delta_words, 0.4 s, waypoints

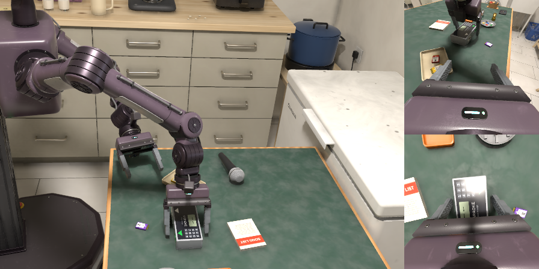R 28 874 906, 6 93 -37, -99 0 -15, 95. L -109 842 1115, 42 40 -81, -89 1 -45, 94. Camera 897, 4 53 85, 100 -8 0

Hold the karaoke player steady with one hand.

R right 0 tipaway 0 close 48 L right 0
